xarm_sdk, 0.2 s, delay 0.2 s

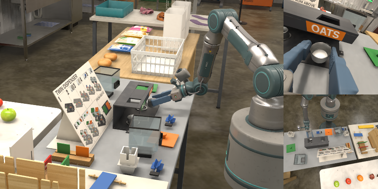R 619 -313 61, 90 16 -40, 17 -99 -2, 56. Base. Camera -29 1536 888, 34 -86 -38, -92 -38 4
arm.set_servo_cartesian([618.7, -313.1, 61.0, -177.4, -66.4, 7.4])
arm.set_gripper_position(526)
base.move(0.0, 0.0, 0.0)

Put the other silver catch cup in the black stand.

arm.set_servo_cartesian([645.5, -310.1, 55.1, -178.5, -65.8, 8.5])
arm.set_gripper_position(433)
base.move(-0.1, 0.1, 0.0)
